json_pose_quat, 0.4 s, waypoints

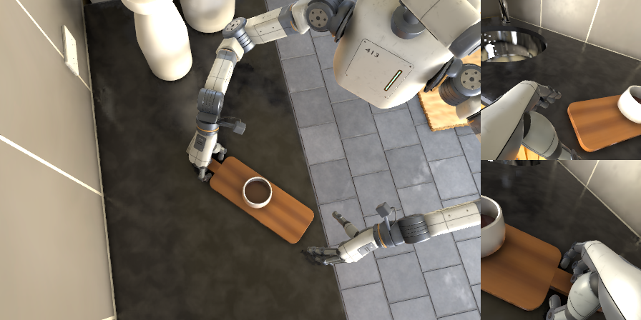R 491 -239 2, 0 31 -95, 100 -2 -1, 30, tips 16 16 111, 20 77 113, 6 44 66, -10 42 58, -22 41 53. L 491 114 63, -3 -71 -71, -100 3 1, 96, tips 15 11 123, 21 -104 125, 4 -104 126, -13 -101 122, -29 -99 105. Camera 698 -15 1109, -23 -15 -96, -55 83 0
{"right": {"position": [0.491, -0.239, 0.002], "rotation": [0.113, -0.706, -0.691, -0.107], "gripper": 0.030, "thumb": [0.016, 0.016, 0.111], "index": [0.020, 0.077, 0.113], "middle": [0.006, 0.044, 0.066], "ring": [-0.010, 0.042, 0.058], "little": [-0.022, 0.041, 0.053]}, "left": {"position": [0.491, 0.114, 0.063], "rotation": [0.279, 0.645, -0.661, 0.263], "gripper": 0.096, "thumb": [0.015, 0.011, 0.123], "index": [0.021, -0.104, 0.125], "middle": [0.004, -0.104, 0.126], "ring": [-0.013, -0.101, 0.122], "little": [-0.029, -0.099, 0.105]}}

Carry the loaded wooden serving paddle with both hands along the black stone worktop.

{"right": {"position": [0.486, -0.241, 0.043], "rotation": [0.113, -0.710, -0.687, -0.106], "gripper": 0.073, "thumb": [0.015, -0.013, 0.123], "index": [0.015, 0.108, 0.123], "middle": [0.006, 0.044, 0.073], "ring": [-0.010, 0.040, 0.065], "little": [-0.022, 0.040, 0.058]}, "left": {"position": [0.480, 0.131, 0.129], "rotation": [0.284, 0.640, -0.665, 0.261], "thumb": [0.015, 0.012, 0.123], "index": [0.021, -0.106, 0.125], "middle": [0.004, -0.106, 0.125], "ring": [-0.013, -0.107, 0.121], "little": [-0.028, -0.105, 0.102]}}
